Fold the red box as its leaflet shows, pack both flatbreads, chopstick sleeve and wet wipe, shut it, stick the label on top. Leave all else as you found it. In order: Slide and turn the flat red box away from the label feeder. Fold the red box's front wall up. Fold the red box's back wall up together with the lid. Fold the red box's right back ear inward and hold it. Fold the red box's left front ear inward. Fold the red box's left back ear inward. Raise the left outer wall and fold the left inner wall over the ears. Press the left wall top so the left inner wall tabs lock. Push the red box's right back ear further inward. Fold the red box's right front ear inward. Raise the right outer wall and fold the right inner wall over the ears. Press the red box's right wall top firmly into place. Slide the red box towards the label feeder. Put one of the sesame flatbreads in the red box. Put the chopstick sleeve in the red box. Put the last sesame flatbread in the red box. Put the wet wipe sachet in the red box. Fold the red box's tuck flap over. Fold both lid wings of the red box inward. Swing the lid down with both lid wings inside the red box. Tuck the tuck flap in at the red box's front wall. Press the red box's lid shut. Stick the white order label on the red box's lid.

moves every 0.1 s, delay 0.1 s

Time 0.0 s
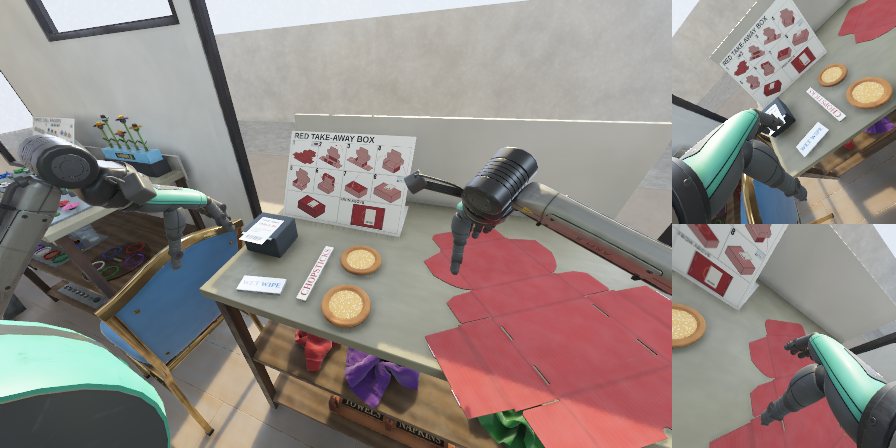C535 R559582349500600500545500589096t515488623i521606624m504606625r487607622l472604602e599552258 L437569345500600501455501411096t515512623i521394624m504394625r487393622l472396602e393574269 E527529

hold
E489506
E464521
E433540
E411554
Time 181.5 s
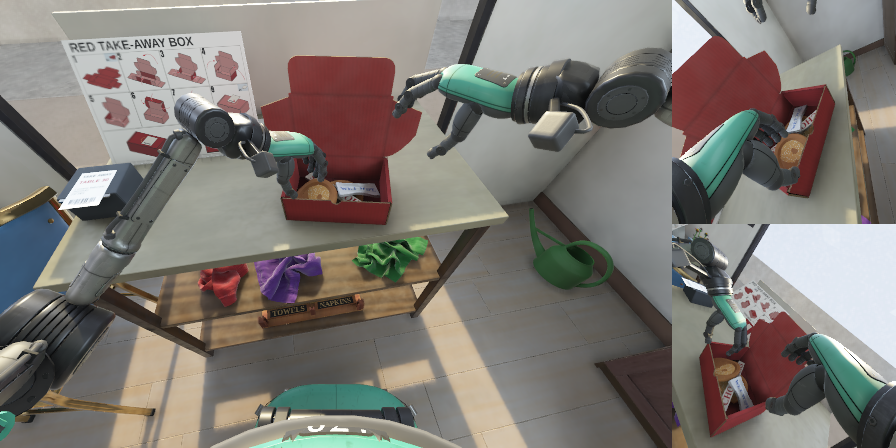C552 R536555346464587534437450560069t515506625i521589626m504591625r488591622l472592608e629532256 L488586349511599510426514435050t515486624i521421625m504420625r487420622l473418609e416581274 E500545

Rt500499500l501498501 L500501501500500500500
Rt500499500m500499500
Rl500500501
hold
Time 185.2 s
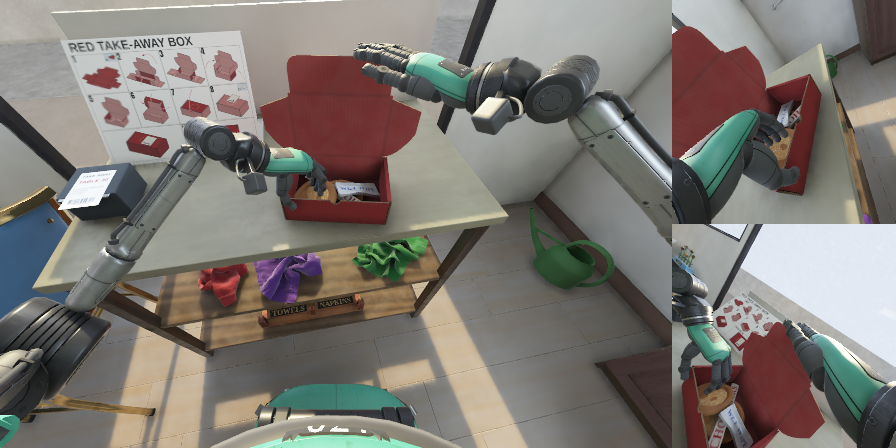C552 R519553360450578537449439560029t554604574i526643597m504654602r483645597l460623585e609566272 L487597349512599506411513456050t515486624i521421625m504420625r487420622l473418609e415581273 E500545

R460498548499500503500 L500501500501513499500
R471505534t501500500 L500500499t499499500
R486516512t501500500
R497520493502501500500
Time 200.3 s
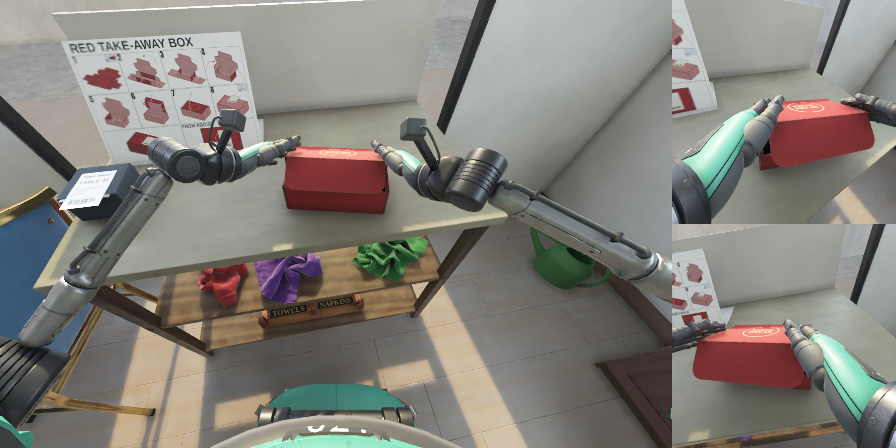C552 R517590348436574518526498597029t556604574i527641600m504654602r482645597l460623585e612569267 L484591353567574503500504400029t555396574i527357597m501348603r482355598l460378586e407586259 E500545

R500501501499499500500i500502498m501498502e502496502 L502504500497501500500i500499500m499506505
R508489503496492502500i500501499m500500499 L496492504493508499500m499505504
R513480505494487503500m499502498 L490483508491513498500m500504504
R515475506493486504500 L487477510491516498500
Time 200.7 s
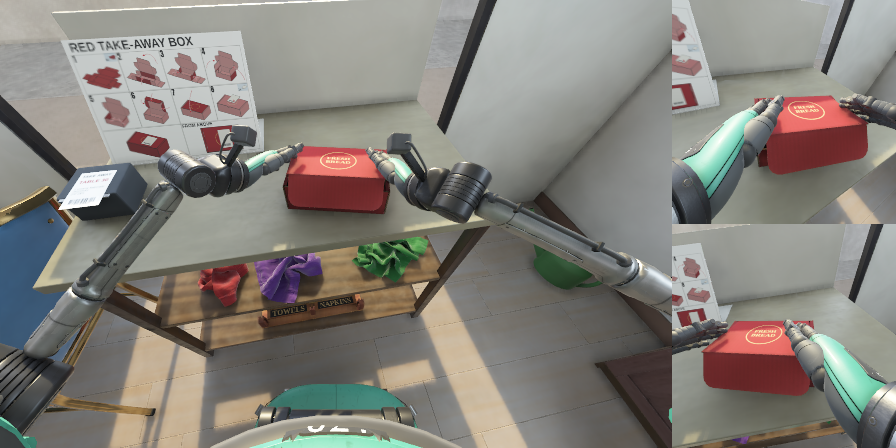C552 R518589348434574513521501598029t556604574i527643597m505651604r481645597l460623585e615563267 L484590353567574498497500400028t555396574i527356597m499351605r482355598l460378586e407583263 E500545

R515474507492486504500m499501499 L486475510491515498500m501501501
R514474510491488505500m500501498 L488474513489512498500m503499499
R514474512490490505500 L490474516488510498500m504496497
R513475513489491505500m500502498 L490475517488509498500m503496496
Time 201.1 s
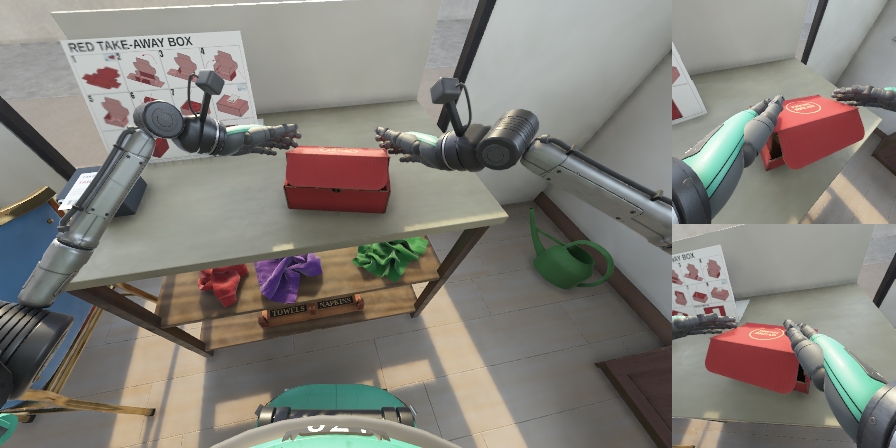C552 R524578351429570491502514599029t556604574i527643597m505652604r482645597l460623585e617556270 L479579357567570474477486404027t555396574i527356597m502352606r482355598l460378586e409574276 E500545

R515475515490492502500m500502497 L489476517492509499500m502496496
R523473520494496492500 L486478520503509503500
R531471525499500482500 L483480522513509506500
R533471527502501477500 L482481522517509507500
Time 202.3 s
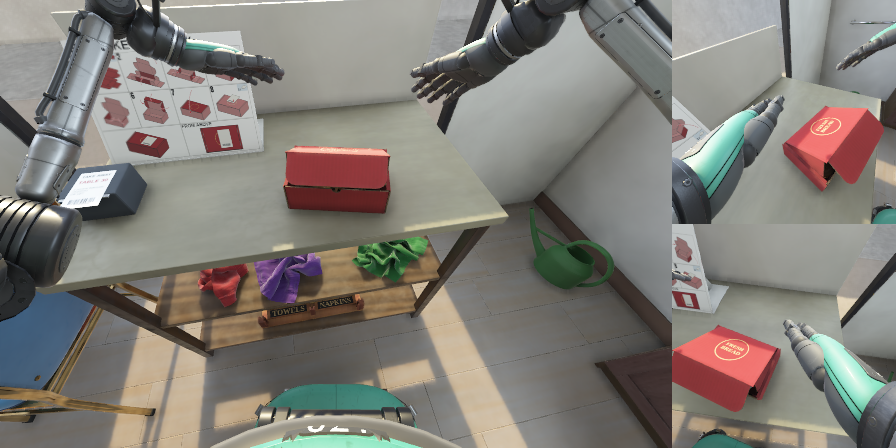C552 R544559367452585479502524597030t556604574i527643597m505654602r482645597l460623585e609544284 L464561377546586477449504414030t555396574i527356597m504346602r482355598l460378586e415556293 E500545

Rm500501498
Rm500501498
R499500499m500502497
hold
Rm500503496
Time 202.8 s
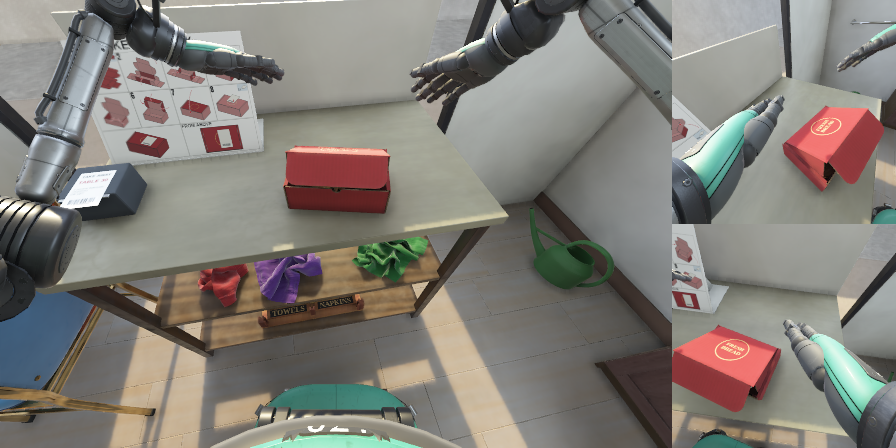C552 R543560367452585480502524597028t556604574i527643597m505651606r482645597l460623585e609544284 L464561377546586477450504414030t555396574i527356597m504346602r482355598l460378586e415556293 E500545

R500500500
hold
Lt506503502i499503503m500501501
Lt521524515i498512512m500509508r501503503
Lt519553534i496522519m500525518r502513512l502504505
Lt491579544i496529521m499530518r504519516l507510511
Lt446588534i497520513m499529513r504525516l509513512
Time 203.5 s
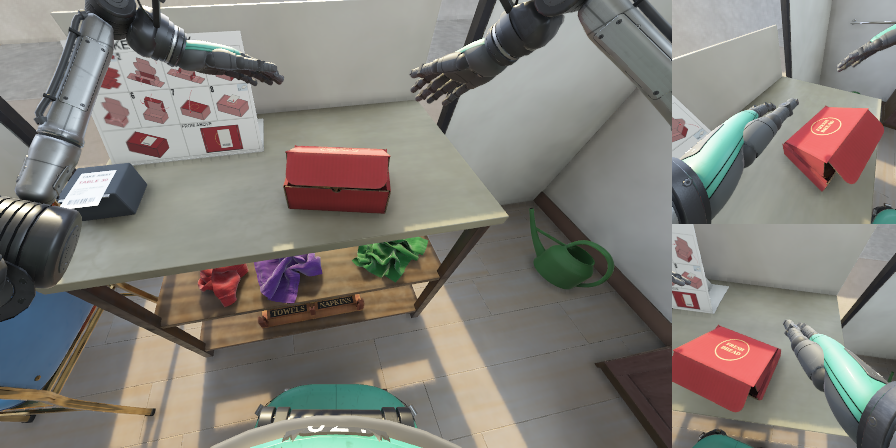C552 R543560367452585479502524597028t556604574i527643597m505651606r482645597l460623585e609544284 L464561377546586477450504414049t577433599i524373613m504365616r484364606l462380589e415556293 E500545

Lt444563516i498516508m500521507r503520510l508513510
Lt466534501m500514503r501517507
Lt490514497l502504503
Lt493505498m500503500l501500501
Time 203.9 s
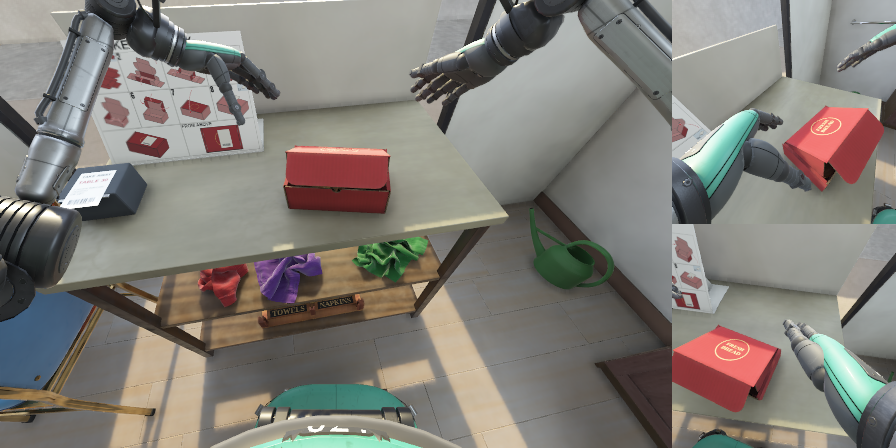C552 R543560367452585479502524597028t556604574i527643597m505651606r482645597l460623585e609544284 L464561377546586477450504414096t521509624i521394624m504392625r487390620l470394601e415556293 E500545

Rt506497502i499497503m500502497 Ll501500501
Rt520477514i498491510m500496504r500497504 Ll501501501
Rt519448532i496477520m499481513r502487512l502497504
Rt493423543i495467523m499467516r503480516l506490511
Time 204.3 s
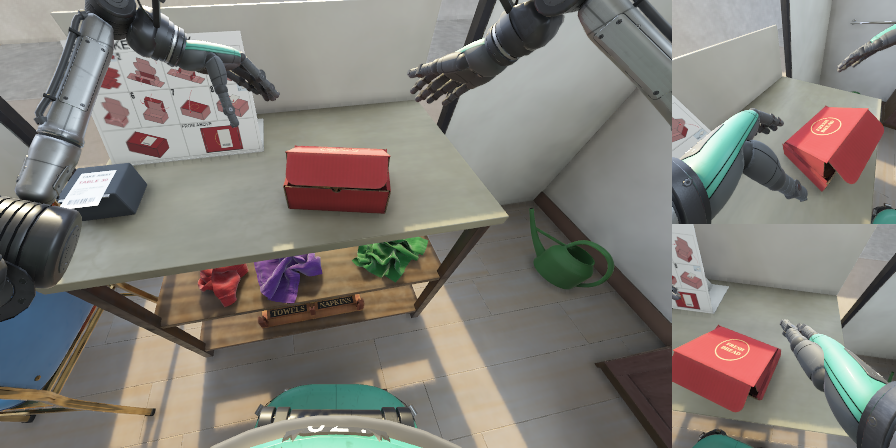C552 R543560367452585479502524597037t570590584i525637604m505646610r483643600l460622585e609544284 L464561377546586477450504414096t515512623i521394624m504393625r487393622l471395602e415556293 E500545

Rt449413535i497476515m500467512r504474517l510485514
Rt446437517r503483510
Rt461465501i499495502m500490501r502487506l504495504
Rt484485497m500495500r501490503l502498502
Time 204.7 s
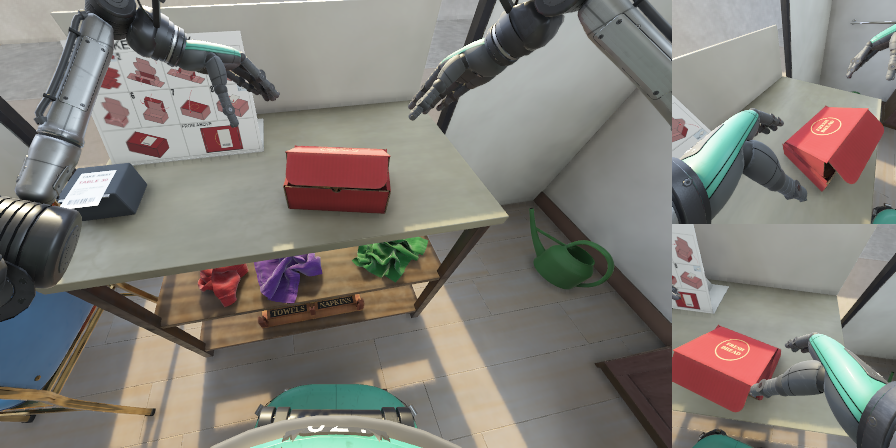C552 R543560367452585479502524597096t526497626i522608623m504610625r487616619l470608600e609544284 L464561377546586477450504414096t515512623i521394624m504393625r487393622l472395602e415556293 E500545

Rt492499499i500497501m500496500r500492502l502496503 L500500500501501500500
R487503498502500495500t496508500i500493501m500492500r500490501l502492505e497496503 L506509507507505503500
R468507495505500489500t498514501i500489501m500488500r500487500l501490506e490495510 L513523518516510507500
R456510493507500486500i500491500m500488500r500488500l501491504 L517532524521513510500
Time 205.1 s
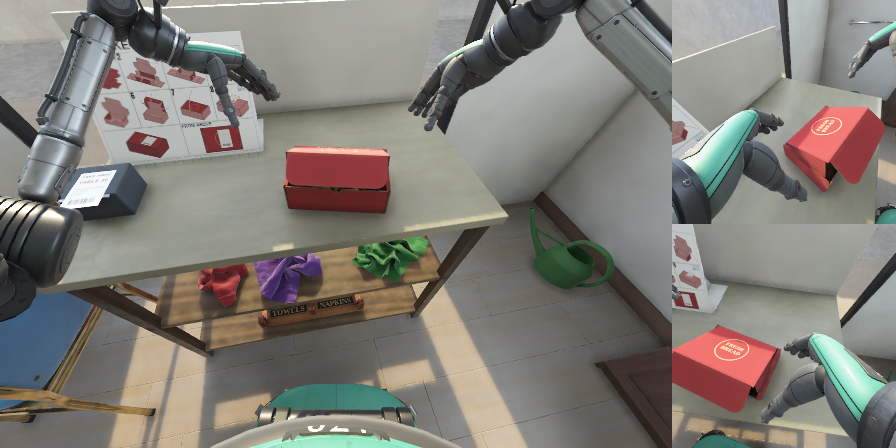C552 R540561366457588482503522598091t515494624i521599626m504602625r487602622l472601604e607543286 L465564380542589482445509417096t515512623i521394624m504393625r487393622l472395602e417557294 E500545

R454511493507500485500i500493499m500488500r500488500l500491504 L518535525523513511500
R454510493507500485500t500505500i500492499m500488500r500487500l500493503 L519536525523514511500
R455511492507500484500t500500498i500490500m500488500r500488500l500490502 L520538523523513511500
R455511492507500484500t500501498i500489500m500495500r500495500l500494501 L521544516517509508500
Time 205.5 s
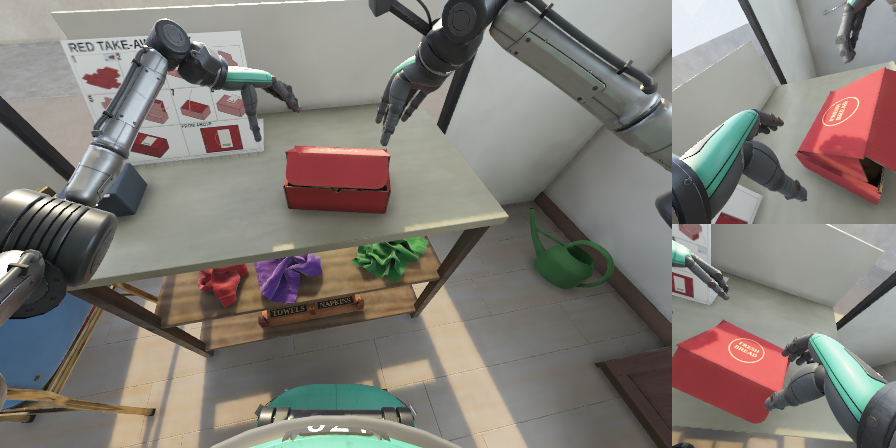C552 R521566363477597491506510599066t515506625i521587625m504585625r488585621l472590609e595542295 L473579391526596505427523436096t515512623i521394624m504393625r487393622l472395602e426560296 E500545

R455511493507500485500t500507499i500495500m500496500r500496500l500496500e461492520 L521552507508505503500
R459517495505500488500t500502500i500501500m500499500l500497500 L514547500503502501500
R465525499502500492500t500505500i500497500m500496500 L506532497
R478527500502500496500i500498500m500499500 L501516494
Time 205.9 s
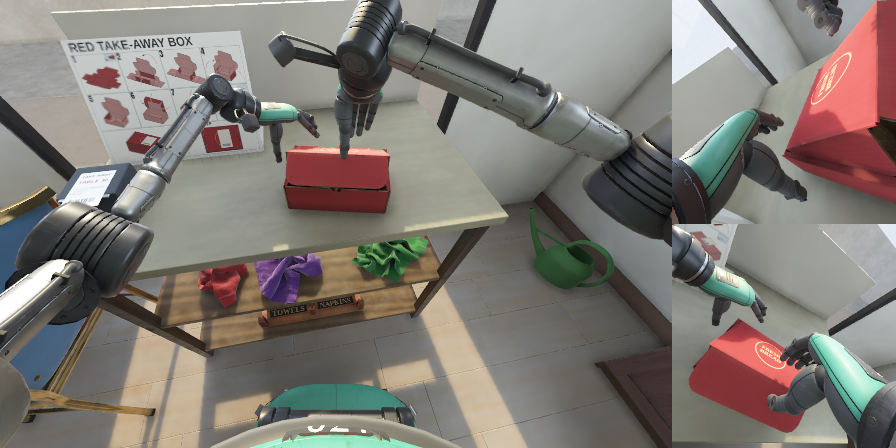C552 R504572361498600500508501600057t515509624i521581626m504580625r488580621l472583610e579541302 L480599394521597515422526444096t515512623i521394624m504393625r487393622l472395602e431566294 E500545

R491524500504499498500t500505500m500499500 L499506492e491506493
R500517502509500499500t500504500i500498500m500499500 L499500493
R502511505513500499500t501508500i500496500m500497500r500493500l500493500
R502507508513500500500
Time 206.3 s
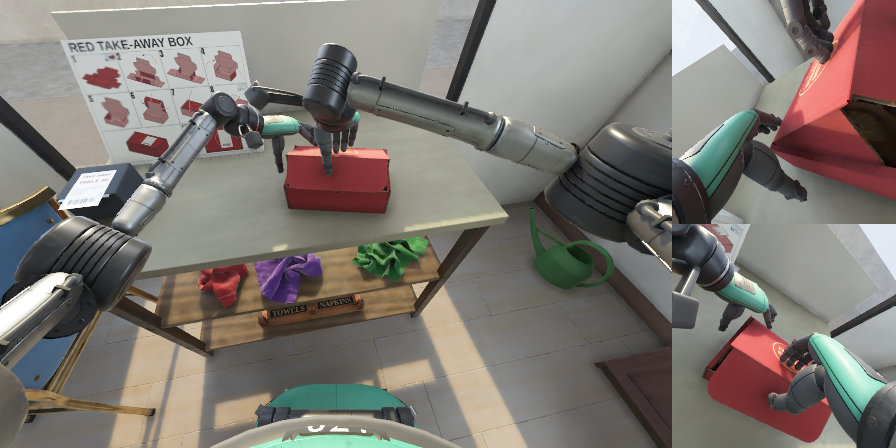C552 R499581362501600509507491599052t515511624i521578626m504578625r488579621l472581610e578544302 L479601392521596516422526444096t515512623i521394624m504393625r487393622l472395602e428568292 E500545

R502504509509500500500i500496499m500497499r500494500l500494499
R501501508506500500500t500508499m500497500r500497500l500496500
R501499506505500500500t501508499i500498500m500497500r500497500
R501497505505500500500t502506499i500501500m500499500 L501500499
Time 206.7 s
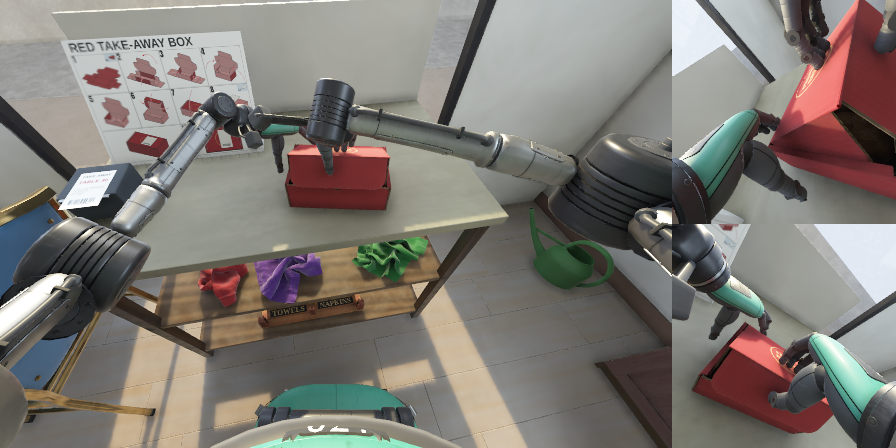C552 R500582366501598522507478597045t513514624i521573625m504575625r488571621l472573609e579545301 L479601392521596515422526443096t515512623i520393624m504393625r487393622l472395602e428568292 E500545

R501496504505500500500t502504500 Li502501501
R501497503t501502500i500504500m500503500r500503500l500504500
R501498502t502501501i500505501m500505501r500509500l500509500 Li503502501
Rt502502500r500509500
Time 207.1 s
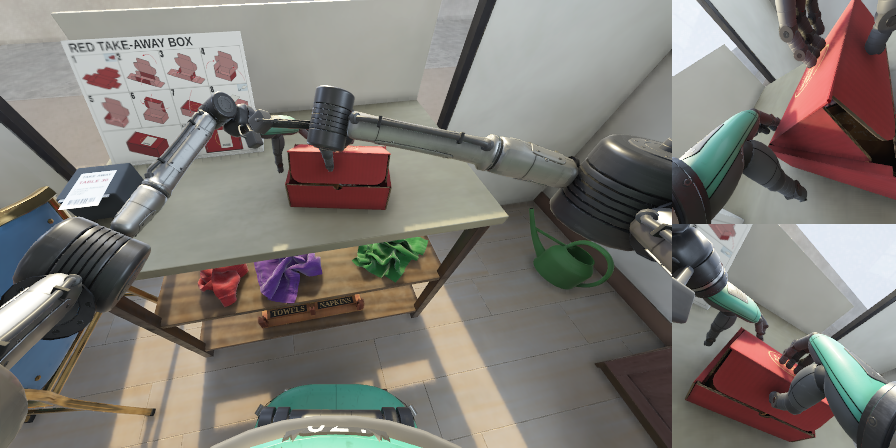C552 R500581367502596527507473596048t513513624i521575625m504576625r488572622l472575610e579545301 L479601392521596515422526443096t515512623i520394624m504393625r487393622l472395602e428568292 E500545

hold
Rt503504500
R500500500t503505500 L500500500500500500500
Rt503506500 Li503502501
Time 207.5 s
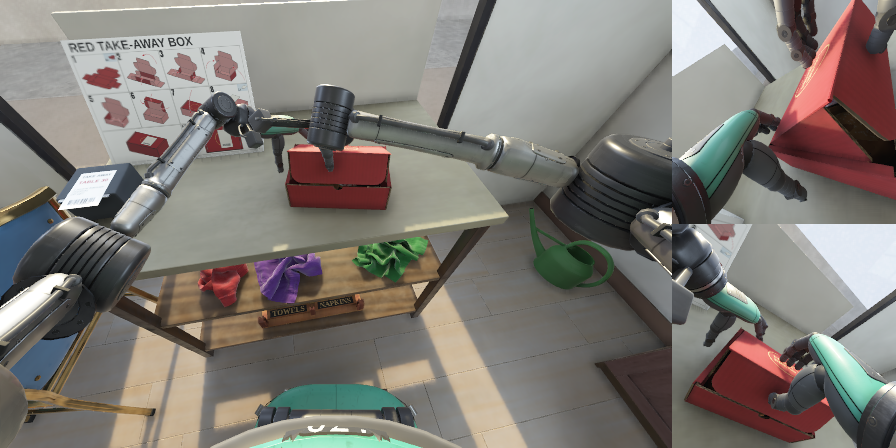C552 R500581367502596527507473596052t514512624i521578626m504579626r488579621l472581610e579545301 L479601392521596515422526443096t515512623i521394624m504393625r487393622l472395602e428568292 E500545

hold
Rt503506500
Rt503506500
Rt504507500 Li501502501
R501499501 L501500498
R501499502 L501500497500502501500
Rt504507500
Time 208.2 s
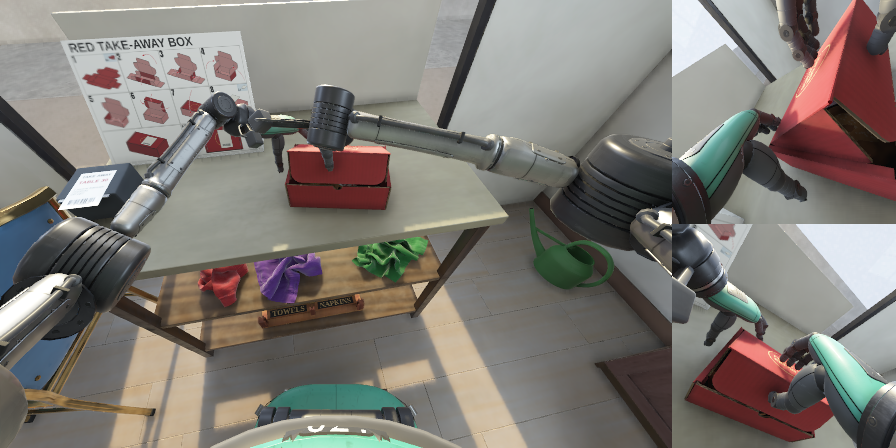C552 R500581367502596527507473596050t515513625i521578626m504579626r488579621l472581610e579545301 L479601392521596515422526443096t515512623i521394624m504393625r487393622l472395602e428568292 E500545

hold
Rt503507499
Rt503507499
hold
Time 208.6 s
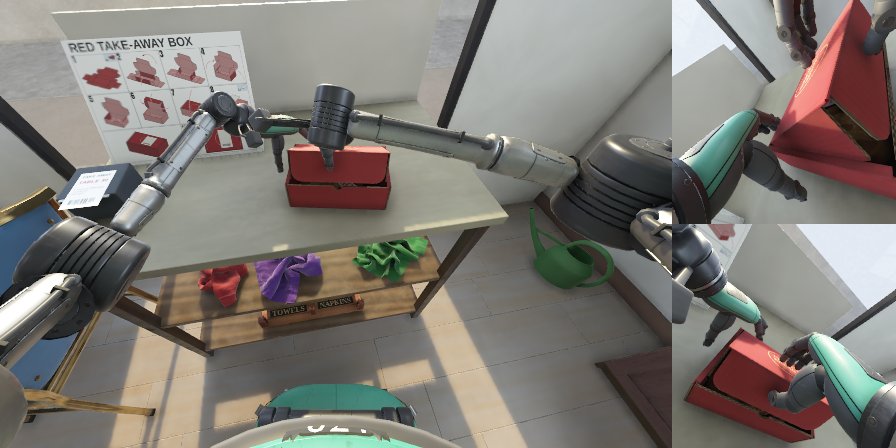C552 R500581367502596527507473596049t515515624i521578626m504579626r488579621l472581610e579545301 L479601392521597515422526443096t515512623i520394624m504393625r487393622l472395602e428568292 E500545

R501500504
R501500506501500500500 Li503503501
R500505502507499499500
R499511497514498499500t503507500
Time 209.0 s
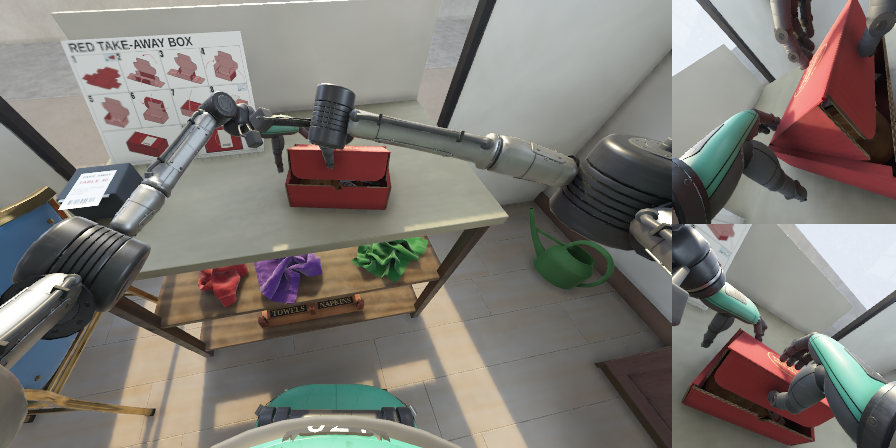C552 R500581368502595531506469595049t515515624i521578626m504579626r488579621l472581610e580546301 L479601392521597515422526443096t515512623i521394624m504393625r487393622l472395602e428568292 E500545

R499515493517498499500 Li503503501
R500515492516499499500t504505500i500502500m500502500r500502500l500502500
R500512494507500500500t504498501i500507500m500507500r500507500l501504500
R500508497497500501500t504495501
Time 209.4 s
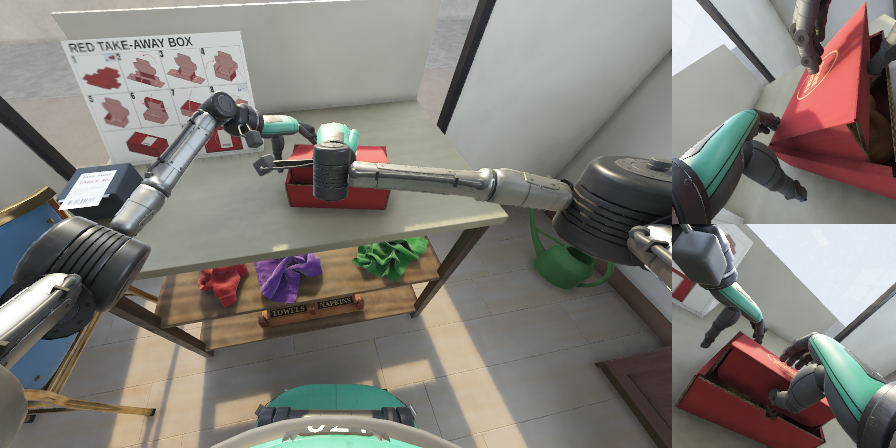C552 R499586365502588548503452587050t515516624i521581626m504581626r488582622l472584610e582551299 L479601392521597515422526443096t515512623i521395624m504393625r487393622l472395602e428568292 E500545

R500506498491500501500t504494500l501503500e499497501
R500505498489501501500t504496500l500503500e499496502 L500497498t500492502i502506502m500502500r500503500l500502501
R500505497488501501500t503497500e498497502 L496477498t500487502i500504502m500508500r500508500l500506503
R500506495488500501500 L490454497t500484501m500512500r500512500l501508504
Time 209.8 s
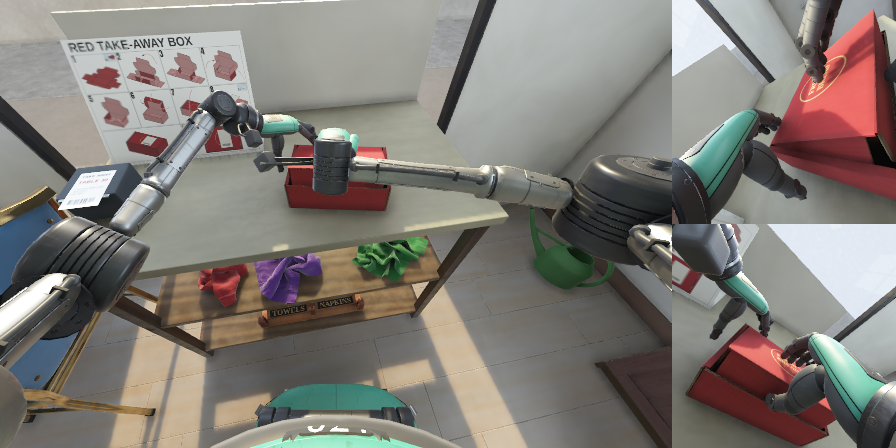C552 R499589364501594534504466594062t518509625i521585626m504585626r488586621l473588610e581549299 L479598391521597515422526444092t515505624i522398626m504397625r487397622l472398604e427567292 E500545

R500506495491500500500t499499500l500501500 L475451488t500488500i499500500m500512500r500512500
R500511495494500500500t497500500 L460464476500500500500t500490500i500497499m500512500r500512500l500505502
R500513496l499502499 L451476469502495500500t500489500m500512500r500512500l500507503
R500513496m499496500 L448485467505490499500t500487500m500512500r500512500l500509502
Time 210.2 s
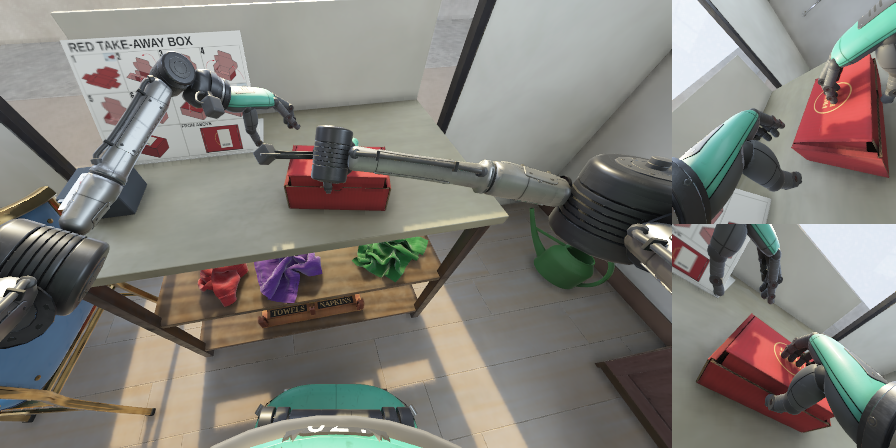C552 R499592362501597526505474596065t516508625i521587626m504589626r488586621l473588610e581550299 L464581383520596518423527442068t515489625i521399626m504413625r487413622l472407608e413566286 E500545

R500512497i500499499m500495499 L446494467508483499500t500488500m500512500r500512500l500513502
R500511498 L446499468511477498500t500491500m500512500r500512500l500513500
R501510498m500494500 L449502469513475498500t500501500i500501500m500500499r500493500l500497500
Rm500493500 L451503470513475498500t500502500i500499500m500501500r500499500l500499500
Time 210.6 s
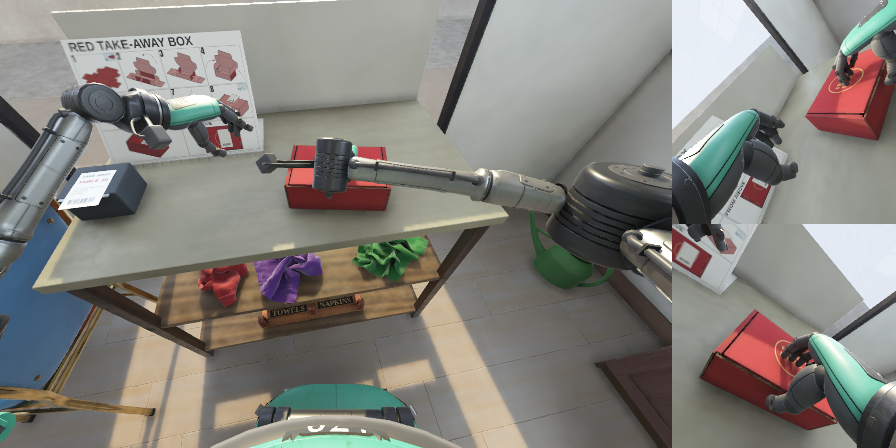C552 R499595362501596527505473596065t516508625i521587625m504590625r488586621l473587610e581552299 L440579370514591539445539426051t515478625i521399626m504426625r487424622l472419610e393570260 E500545

Ri500499501m500492500 L453502472513475498500t500498500i500503500m500505500r500506500l500505500e480501435
Rm500491500 L454501473514475499500t500497500i500507499m500505500r500505500l500510500e498515440
Rm500490500 L452501473514475499500t500496500i500506499m500504500r500506500l500508500e518531444
R501507499i501499500 L449502473514474498500i500505498l500504500e535542449
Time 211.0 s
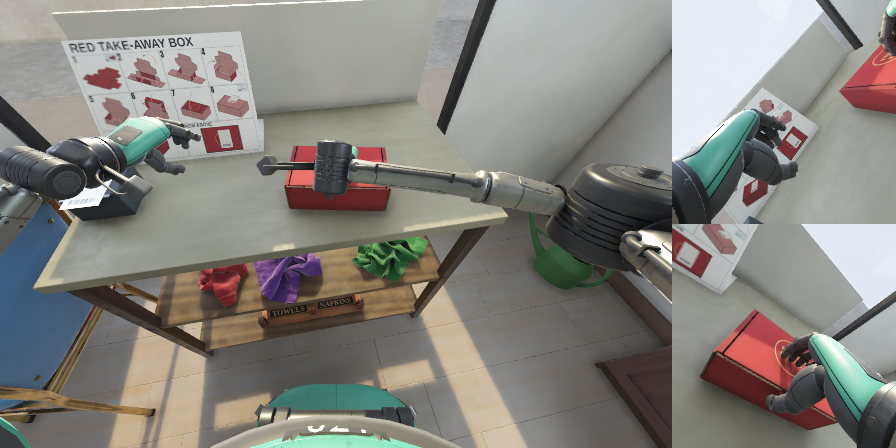C552 R499595362501596528504472596065t516508625i521587626m504589625r488586621l473587610e581552299 L419579359498581559475557421043t515477625i521408626m504429625r487427622l472426610e391577234 E500545

Rm500490500 L446502473514472498500i500507499l500502500
Ri501499500m501490500 L445503472514472499500i500511500
Rm501489500 L445503472514472499500i500512500
L445503473514472499500i500512500
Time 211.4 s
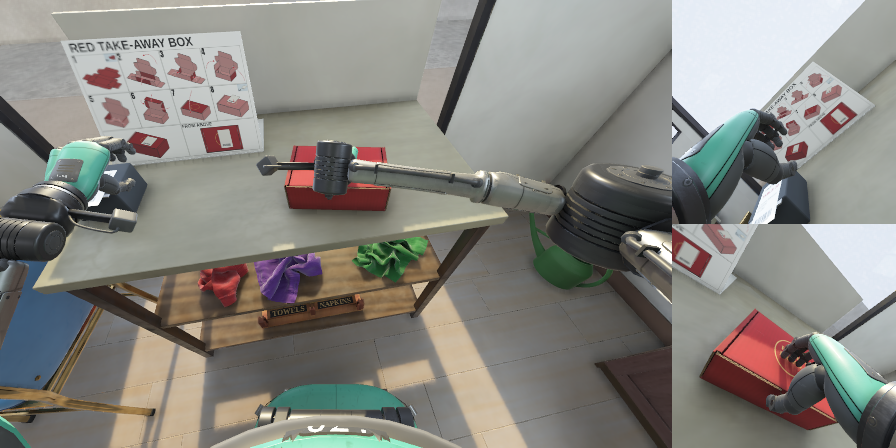C552 R499595362501596528505472596064t516508625i522586625m504588625r488586621l473587610e581552299 L395579347474567569507573432036t515476625i521419626m504430625r487430622l472428610e413594218 E500545

Ri500499500m500489500 L445504473514471499500i500511500
Ri499499500m500488500 L445505473514472499500t501493499i500501500m500502500
L455520478511477499500t500500499i500498500m501500500
Ri499500500m500488500 L469539485508483499500t500502500i500503500m500499500e551507516
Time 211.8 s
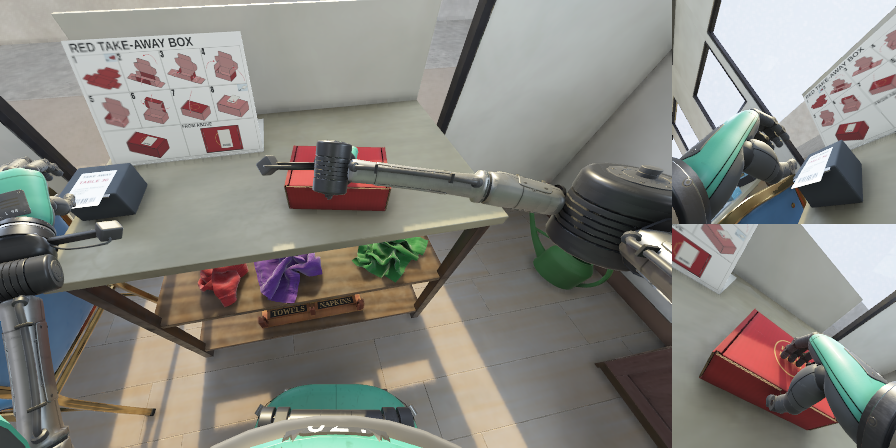C552 R499595362501596528505472596064t516508625i521585625m504588625r488586621l473587610e581552299 L373582335450555567530583454029t515472624i521425626m504431625r487430622l472428610e441603221 E500545

Rm500488500 L484537492504490499500m500499500e532503510
Ri500501500 L495519497t500501500
Rm500487499
hold
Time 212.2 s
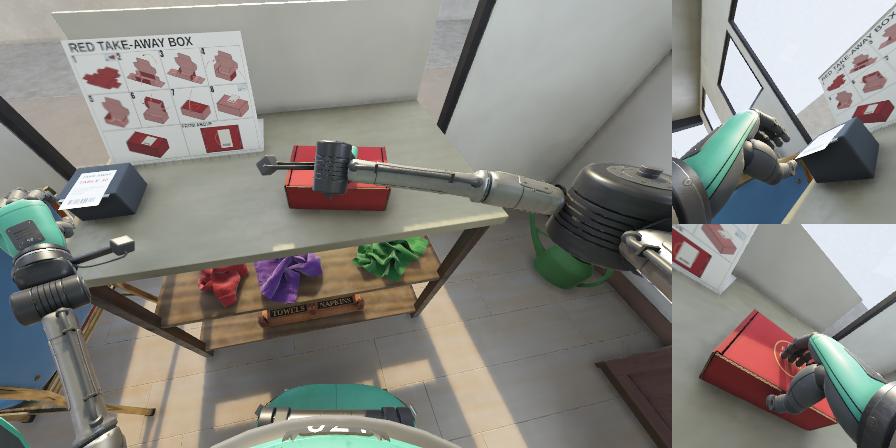C552 R499595362501596528505472596064t516508625i521586625m504587626r488586621l473587610e581552299 L369592333445553564535585460030t515475624i521431626m504430625r487430622l472428610e449604224 E500545

R501506498i500499500m500490499r500499500l500503499 Li500501500m500501500r500501500l500501500
R502489499497498500500t499506500i500494500r500493500l500497499 L502504505t500497500i500502500
R505466501497496499500t499511500i500488500m500487500r500488500l500492499e508482502 L504508512500501500500t500501500i500501500
R514460507497489498500t500511500i500488500m500490500r500488500l500491499e520476499 L503508516t500500501e498501511
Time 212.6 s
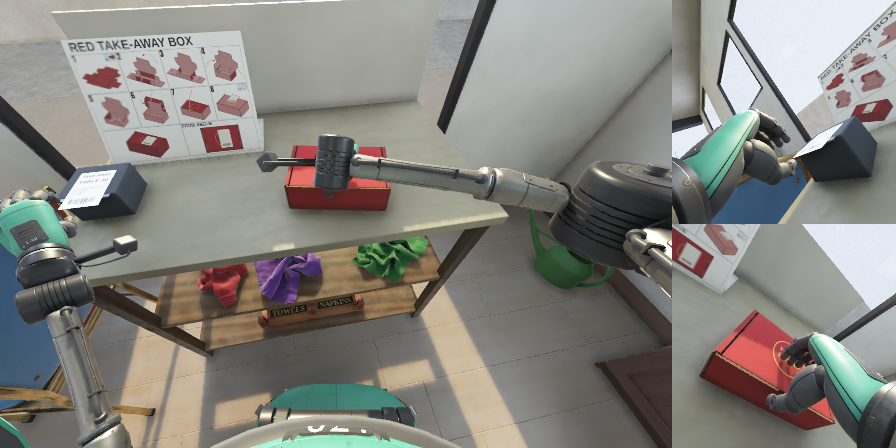C552 R500589362501597526501474597050t515513625i521579626m504577625r488579622l473582610e583549299 L370593335445553565535585460027t515474624i521432626m504431625r487431622l472428610e450604225 E500545

R526472512495480496500t500510500i500495500m500495500r500495500l500491500 L501506518t500501500e495501512
R533487515494475496500t500503500i500495500m500496500r500496500l500495500 L500503519e493501515
R535493517494474496500t500503500l500496500 L498500519t500498500i500502500m500501500r500502500l501501500e493500516
R534496517495473496500t500503499i500496500m500498500 L498500514t500495500i500506500m500505500r500506500l500505500e493500511
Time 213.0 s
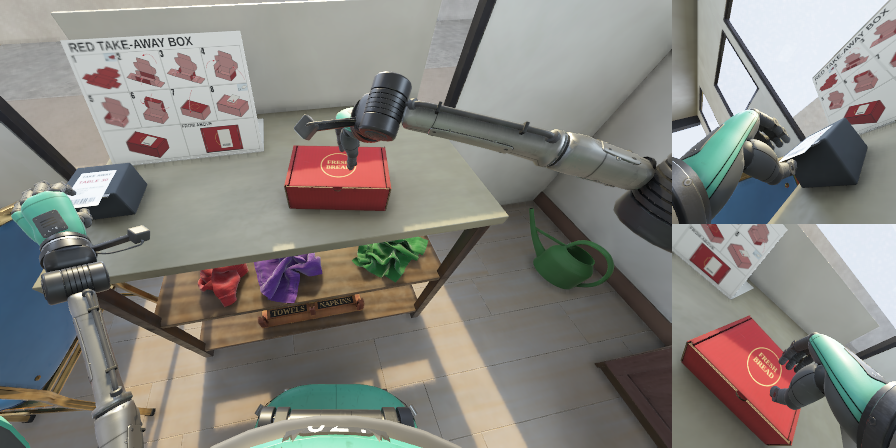C552 R513582367500598518468483593035t515521625i521571626m504571625r488572622l473574609e596541294 L369595343445553565534585459028t515475624i521432626m504432625r487432622l472429610e447604232 E500545

R533496517495473496500t500502500i500499500m501500500 L498499506
R534497517495473495500m501500500 Lt500495500i500506500m500505500r500506500l500505500
R534497517495473495500m500501500 L500499499t500496500i500506500m500505500r500506500l500506500
R533497517495473496500m499500500 L501498500t500496500i500506500m500505500r500506500l500506500
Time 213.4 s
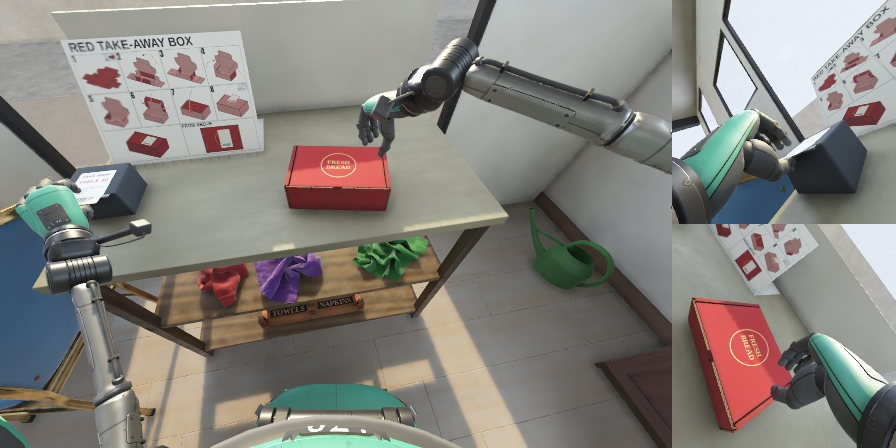C552 R527580375502599511433493574032t515523625i521570626m505571625r488571622l473573609e602538291 L369595345446553565534585459014t515469624i521440626m504438625r487439622l472436610e446604233 E500545

R532497516495473496500 Lt500496500i500506500m500505500r500506500l500506500
R522498510496480497500 Lt500496500i500506500m500505500r500506500l501507499
R509499504 L499500500t500495500i500506500m500505500r500506500l501507499
R501500500500498499500 Lt500495500m500505500r500502499
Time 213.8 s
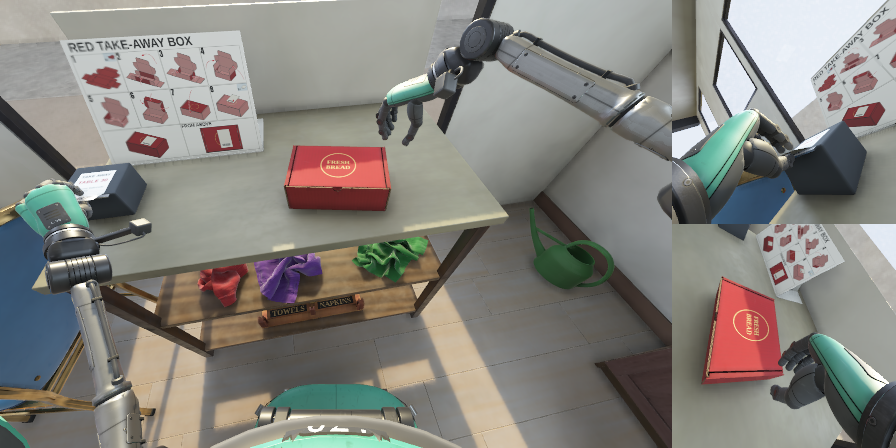C552 R537579379503600505415500553032t515523625i521570626m504570625r488571622l473573609e599538293 L369594345446553565534585459004t515465625i521447626m504445626r487446623l473444609e446604232 E500545

Lt500498499m500501499r501502499l500504500
Lt500494498i500503499m500500499r501503499l500505500
Lt500490496i500505498m500500499r501503499
Lt501487496i500505498m500502499l500502500
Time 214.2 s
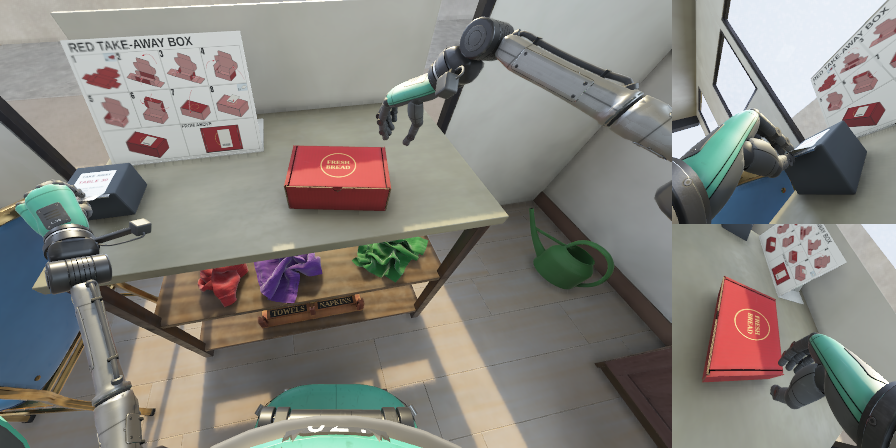C552 R537580379504600506415500553032t515523625i521570626m504570625r488571622l473573609e599538293 L369594345446553565534585459000t515464624i521451625m504446625r487446622l472450609e446604232 E500545

Lr500503499
Li499504498
Lt500490497i499507497m500501500r500503499l500501500
L500497500e495500497
